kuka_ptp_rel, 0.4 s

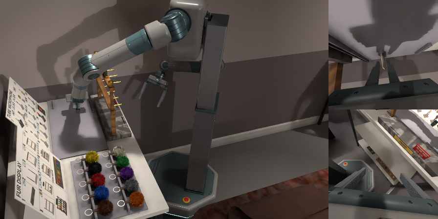R joints -32 10 -14 125 -150 69 -68, 260 -65 816, 24 55 -80, 96 -22 14, 128. L joints 65 21 -128 60 -108 -23 13, 725 53 832, 49 -71 -50, 82 57 -1, 24. Torso joints 906. Base. Camera -170 1527 1828, 17 -82 -54, -97 -23 5

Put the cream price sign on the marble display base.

L: PTP_REL {A1 0.01, A2 -0.10, A3 -0.12, A4 -0.15, A5 -0.21, A6 -0.10, A7 0.40}
L: GRIP(0.3)
